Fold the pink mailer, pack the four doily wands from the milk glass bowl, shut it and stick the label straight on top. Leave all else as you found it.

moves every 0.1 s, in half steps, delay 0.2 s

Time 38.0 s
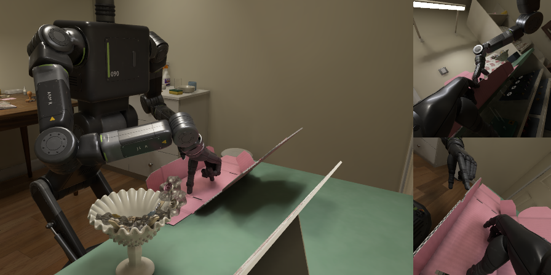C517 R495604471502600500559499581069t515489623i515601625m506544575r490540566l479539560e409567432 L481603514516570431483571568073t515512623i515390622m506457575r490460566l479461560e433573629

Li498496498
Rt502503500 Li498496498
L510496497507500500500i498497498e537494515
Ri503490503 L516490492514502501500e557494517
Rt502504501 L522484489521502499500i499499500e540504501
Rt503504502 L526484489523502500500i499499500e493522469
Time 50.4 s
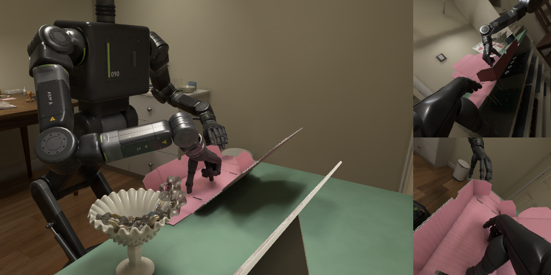C517 R495604471502600500559499581068t516489622i515600625m506544575r490540566l479539560e409567432 L505603543518583448480555581096t515512623i521396625m504394625r488393622l472396602e440562641

L489548528460468484500e402542384
L501562518466470483500e449542388
Ri501491502 L512574509471472483500e483550386
L519576500474474483500e512548395
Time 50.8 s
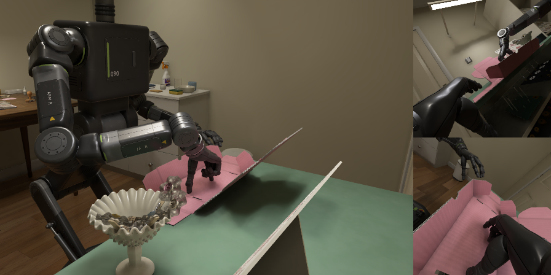C517 R495604471502600500559499581068t516489622i515600625m506544575r490540566l479539560e409567433 L501609550539563433470577556096t515512623i521396625m504394625r488393622l472396602e411572620

L527562491480482486500
L536540483488488491500
L545518478495494496500
L547506474
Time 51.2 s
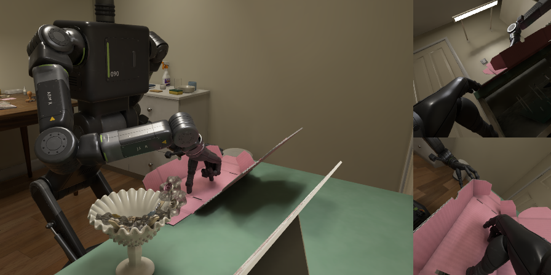C517 R495604471502600500558499581068t516489622i515600625m506544575r490540566l479539560e409567433 L505622551556545431471589535096t515512623i521396625m504394625r488393622l472396602e411581601

L541500475
L533494480503504501500
L522470494504516502500
L519440500507532503500e534488580
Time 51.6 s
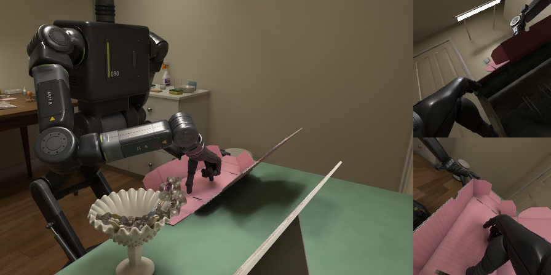C517 R495604471502600500558499581068t516489622i515600625m506544575r490540566l479539560e409567433 L513624547559542431472591532096t515512623i521396625m504394625r488393622l472396602e418585596

Ri502491502 L514424503510544505500
L511420498511550507500
L507422489514550508500e572476589
L505422481518550506500
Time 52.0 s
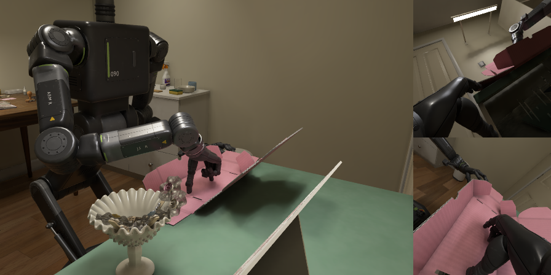C517 R495604471502600500558499581068t516489622i515600625m506544575r490540566l479539560e409567432 L516616546546546424477589540096t515512623i521396625m504394625r488393622l472396602e424583607

L505422466522548505500m500499500
L506426456526544505500i501496499
L505432443528540504500
L503438435530538503500i501495498
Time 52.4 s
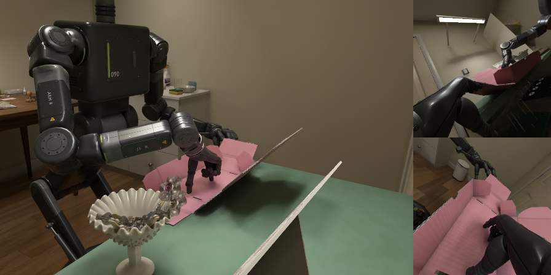C517 R495604471502600500559499581068t516489622i515600625m506544575r490540566l479539560e409568432 L516602543518556419489583555096t515512623i520397625m504394625r488393622l472396602e440578624

L501446427531538500500
L500458430527532498500
L500484469511512498500i500497499e550482498
L500510516491490501500
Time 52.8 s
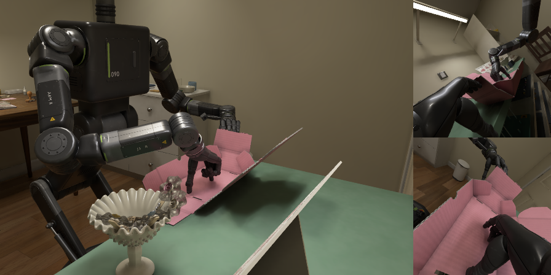C517 R495604471502600500559499581068t516489622i515600625m506544575r490540566l479539560e409568432 L516590532496572430504570571096t515512623i521394624m504394625r488393622l472396602e463570630

L498540559475470501500
L497560576465456500500
L498582578461450498500i500501500
Ri501491502 L497588565462450495500
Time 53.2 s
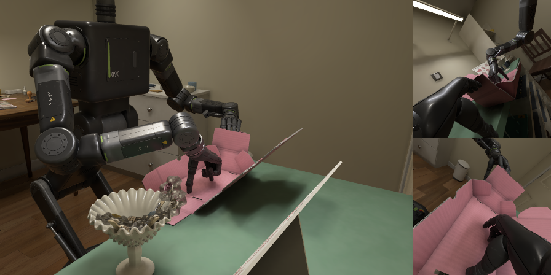C517 R496604471502600500559499581068t517489622i516600625m506544575r490540566l479539560e409568432 L516591532497571429504571571096t515512623i521392623m504394625r488393622l472396602e462570631

L498566539475464497500i500501501
L499532514489482497500i500501501
hold
Ri501491502
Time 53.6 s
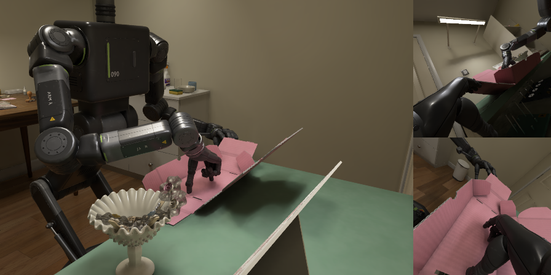C517 R495604471502600500559499581068t516489622i515600625m506544575r490540566l479539560e409568432 L516603544519554418488584552096t515512623i521393623m504394625r488393622l472396602e437579620

hold
hold
hold
hold
hold
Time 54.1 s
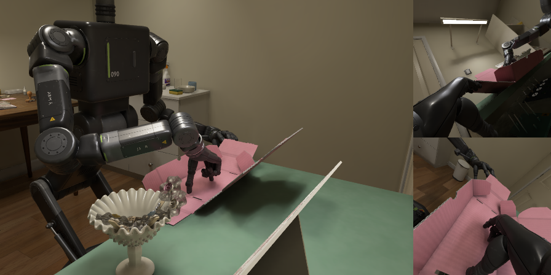C517 R495604471502600500558499581068t516489622i515600625m506544575r490540566l479539560e409568432 L516605545523552418486586550096t515512623i521395624m504394625r488393622l472396602e436580619

hold
R495512499498502504500 Li500501500m500501500r500501500
R490482503493514509500 L501498497t500495501i500506501m500506500r500506500l500504502
R488446507489526513500 L501496497t500489501i500511501m500512500r500512500l500508504
R487416510486534515500t499499501 L501496497500498500500t500488501i500508500m500512500r500511500l500508504
R488408512487538513500t497497501i500509498 L501496497t500487500i500505498m500512500r500511500
R485430518489546513500i499513497 L502496496t500488500i500507499m500512500r500511500l500506503
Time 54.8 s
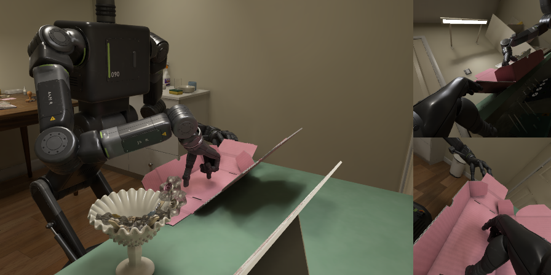C517 R494598472496600496567505574062t519491622i516592627m506544575r490540566l479539560e409567432 L516605544523552418486586550085t515504624i521405627m504402625r488402622l472401605e436580619

R483454522493554511500i499512497 L502494496500498500500t500488500i500510500m500512500r500511500l500510503
R482480527497560511500t499500500i499506498 L501496495t500487500i500512500m500512500r500511500l500514502
R480492528498566508500 L500496496500496500500t500489500i500511500m500512500r500512500l500514501
R478500530498568508500e506530541 L500496496t500491500i500510500m500505500r500510500l500511500
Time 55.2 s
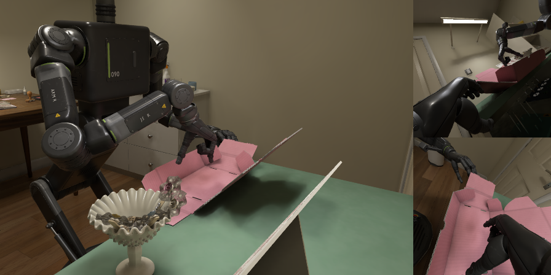C517 R490586475487599493585515550071t516488623i515604624m506544575r490540566l479539560e414564431 L517604544524552418486586550058t515489624i521415626m504417625r488415622l472411609e436580619

R476502531498568508500 L501496497t500498500i500505500m500505500r500505500l500504500
R477502532500568507500 L501496497497498499500t500498500i500504500r500503500l500503500
R478504530499568505500 L502496496t500498500i500503500
R479510527498562504500 L501496495500498500500t500488498i500507499m500504499
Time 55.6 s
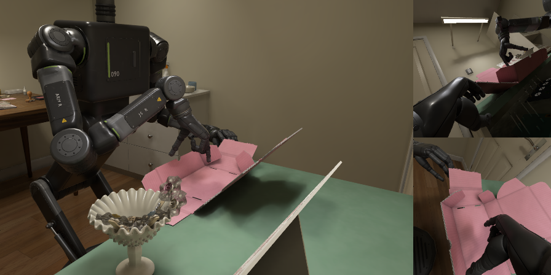C517 R486586481480598500598520508072t515488623i515606624m506544575r490540566l479539560e415569438 L517604544526552418485586549039t515480625i521426626m504426625r488426622l472424609e435580619

R481522523497554499500 L501496495500498500500t500498500i500502500m500501500
R485542518495540491500 L500496496500498500500t500502500i501499500e499498505
R491560512492528484500 L501496497
R494566506490516480500 L501496497500498500500i500498500m500499500
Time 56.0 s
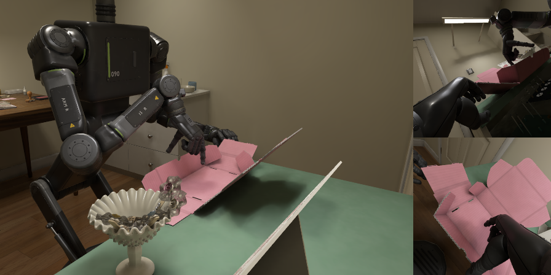C517 R482588487480598507593521470072t515488623i515606624m506544575r490540566l479539560e416575447 L517603543527551418484586548029t515474624i521431625m504429625r488427622l472425609e434580618

R496564505492508479500 L501494495
R496552500493504485500 L501494495500496500500
R497542499497500490500 L501496495
R500528493500490496500 L502498496
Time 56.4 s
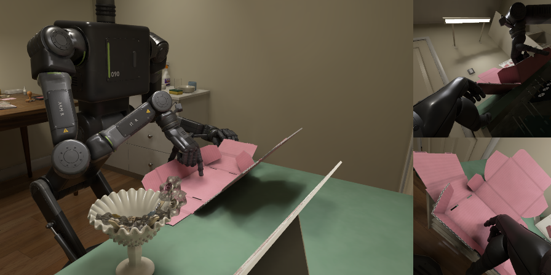C517 R481600488493600503591507459072t515488623i515606624m506544575r490540566l479539560e407579449 L517602543528550418484586548036t515479624i521428625m504428625r488427622l472425609e434580619

R500522488501478497500 L502496496500498500500
R499520479500464500500e479476450
R500516472499454503500t499500500i503499501 L503496493500498500500
R499514471501448506500i504497502 L503498493500498500500
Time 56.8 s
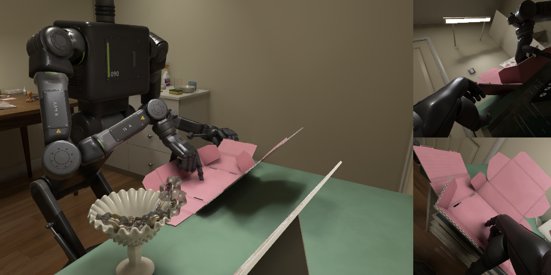C517 R481604488499600501594502467073t516487623i513608622m506544575r490540566l479539560e402580447 L518601542530550419483586547036t515479624i521428625m504428625r488427622l472425609e433580618

R499512471501446506500t498501500i504495502
R498512473501444506500i505495502 L501498497
R498512473501444506500i505495502
R498512473502446508500i506494503
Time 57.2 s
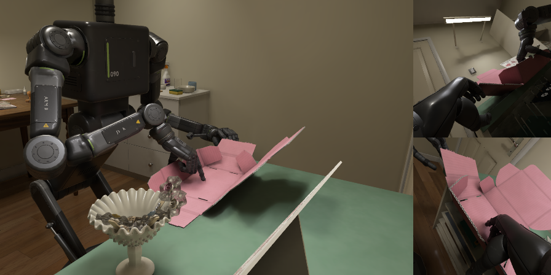C517 R481604483500600499600500498074t515487623i513608622m506544575r490540566l479539560e398573436 L518601542530550419483587547036t515479624i521428625m504428625r488427622l472425609e433580617

R497512476502448508500i506493503
R496510486502464508500i506492503
R497510495i506490504
Rt499501500i506489504
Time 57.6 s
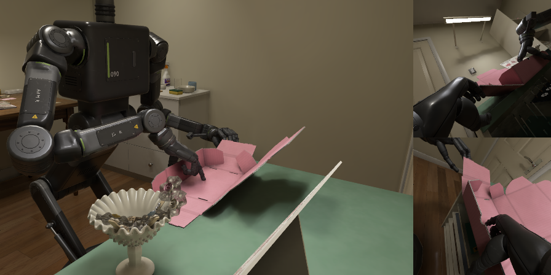C517 R482605478500600498595500531074t515488623i513610622m506544575r490540566l479539560e396565426 L518601542530550419483587547036t515479624i521428625m504428625r488427622l472425609e433580618

Ri506488504
Ri506486505
Ri506484505
Ri505482505
hold
Rt499502500
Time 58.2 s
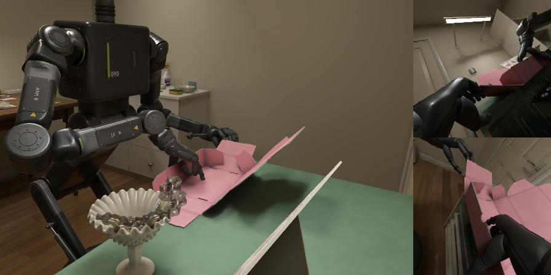C517 R482604478501600499594500533074t515487622i516608622m506544575r490540566l479539560e395564424 L518601542530550419483587547036t515479624i521428625m504428625r488427622l472425609e433580618

Rt499501500 Li501499500
Rt498500499
Rt498498499
Ri503485504
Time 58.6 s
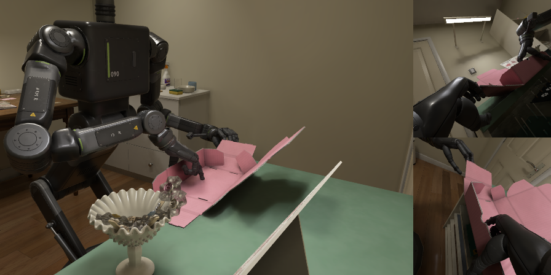C517 R482604478501600500594499533073t515487622i517607623m506544575r490540566l479539560e395564424 L518601542530550419483587547036t515479624i521428625m504428625r488427622l472425609e433580618

Rt498499499
hold
Ri502485504
Rt500501500
hold
Ri502485504 Li499500500
hold
Ri502485504
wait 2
Ri502485504
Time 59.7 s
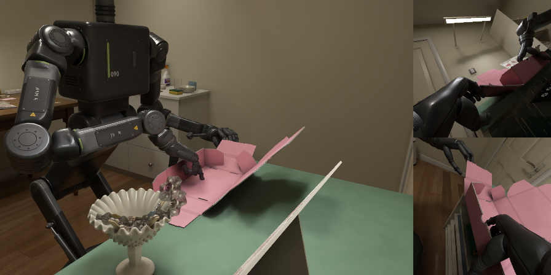C517 R482604478501600500594499534076t515484620i516606623m506544575r490540566l479539560e395564424 L518601542530550419483587547036t515479624i520428625m504428625r488427622l472425609e433580618

hold
hold
hold
Ri501485504
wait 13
Ri502486504
hold
Rt500501501
hold
R495514496496496509500 L498484492505506501500
R496514493496490509500 L489458481512514504500
R497514490498486508500 L484436465520524506500i501500500
R500514488499484510500t499500500 L487432452525532506500
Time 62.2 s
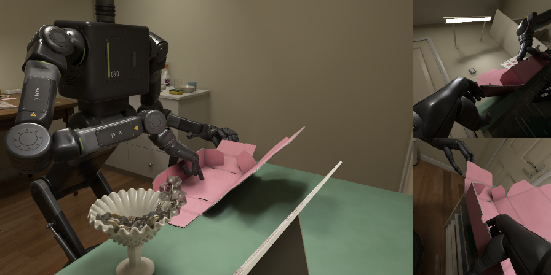C517 R482604478501600500594499535075t515484621i515605624m506544575r490540566l479539560e395563424 L518601542530551419483586548036t515479624i520428625m504428625r488427622l472425609e433580618

R498514489499486510500 L496436439528536504500e626448566
Ri503486503 L501444432528538504500
L502452429527538502500
L502462429526538501500
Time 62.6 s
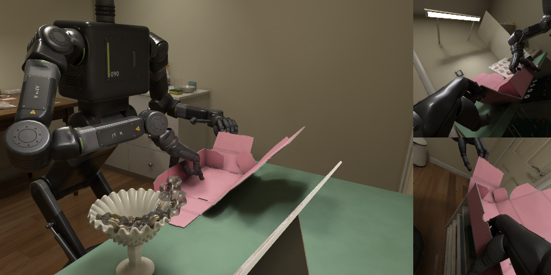C517 R482604477501600499591500542075t515484621i515605624m506544575r490540566l479539560e396562423 L514589534513563424491577563036t515479624i521428625m504428625r488427622l472425609e448572631

L502468429523536500500
Ri503487504 L501474432521534499500
Rt499501500 L497478437517530497500
L494482443517526497500i500498500
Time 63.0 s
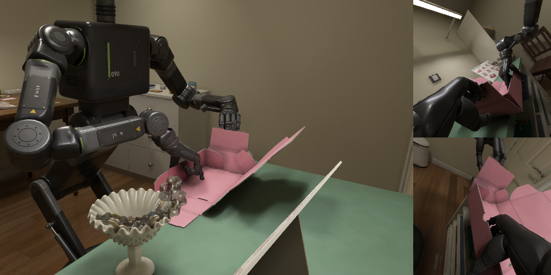C517 R483604477501600499590500543076t515484621i515605624m506544575r490540566l479539560e396561422 L514582521494576435507565576035t515479624i521429625m504428625r488427622l472425609e475564631

L492486444520524495500
L494492448525522492500i499497501
Rt499500500 L494500452531522489500
L495504456534520487500
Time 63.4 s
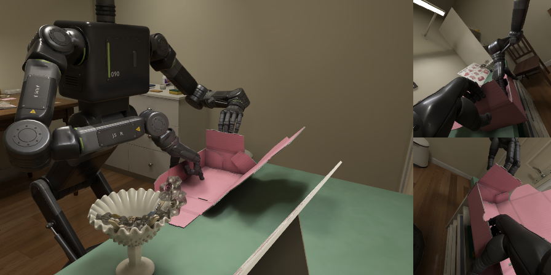C517 R483604477501600499590500543075t515484620i515605624m506544575r490540566l479539560e396561422 L513579511485583447523555580035t515479624i521429625m504428625r488427622l472425609e490563620

L495508461536516486500i500495501
Ri503487503 L495510465537512485500
Rt499500500 L494516471536508486500
L492518472528504488500i500495500
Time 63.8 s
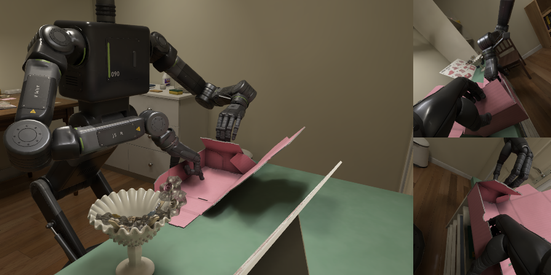C517 R483604477501600499590500543075t515484620i515604624m506544575r490540566l479539560e396561422 L512580504486594468538535586035t515479624i521430625m504428625r488427622l472425609e501559607

L494522475518502491500
L498524480507500496500
L500524488497500502500i500494501
L500522496487500506500
